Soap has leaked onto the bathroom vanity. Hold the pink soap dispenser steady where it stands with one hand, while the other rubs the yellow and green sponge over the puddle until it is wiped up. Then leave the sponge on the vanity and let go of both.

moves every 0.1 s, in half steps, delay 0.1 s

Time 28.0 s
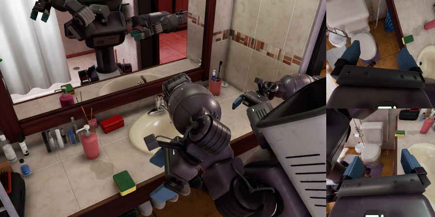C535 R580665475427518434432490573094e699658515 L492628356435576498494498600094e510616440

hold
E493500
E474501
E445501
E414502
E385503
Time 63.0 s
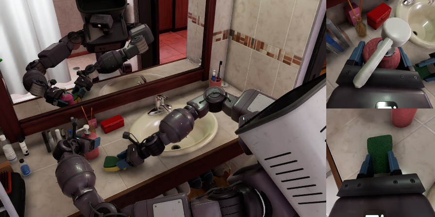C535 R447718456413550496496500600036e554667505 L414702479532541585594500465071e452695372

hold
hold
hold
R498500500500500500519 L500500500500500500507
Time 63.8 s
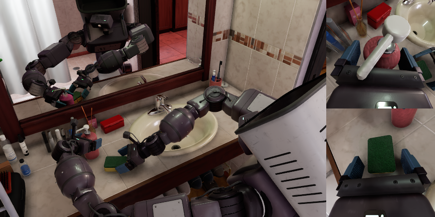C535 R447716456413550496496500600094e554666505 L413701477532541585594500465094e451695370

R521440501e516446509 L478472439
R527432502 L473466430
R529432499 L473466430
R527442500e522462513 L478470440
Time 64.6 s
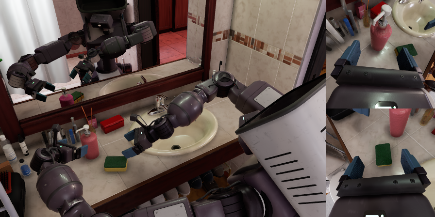C535 R456694456413550496496500600094e562650510 L404690455532541585594500465094e452687357

hold
hold
hold
L500500500
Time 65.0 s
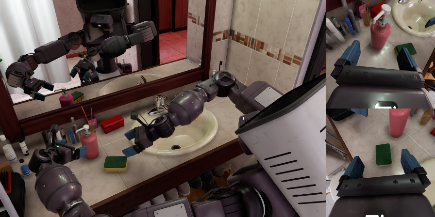C535 R457693456413550496496500600094e563650511 L404690454532541585594500465094e452687356

hold
hold
hold
hold
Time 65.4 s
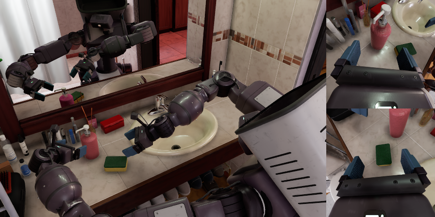C535 R457693456413550496496500600094e562650511 L404690454532541585594500465094e452687356

hold
hold
hold
hold
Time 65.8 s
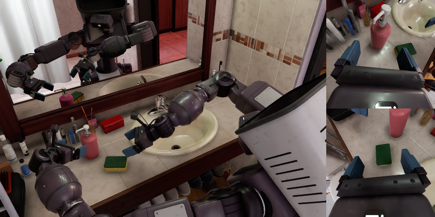C535 R457693456413550496496500600094e562650511 L404690454532541585594500465094e452687356

hold
hold
hold
hold
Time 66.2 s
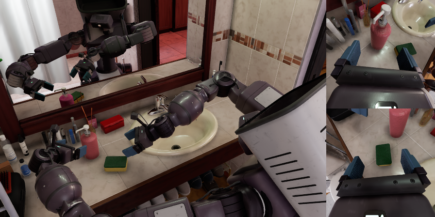C535 R457693456413550496496500600094e562650511 L404690454532541585594500465094e452687356

done
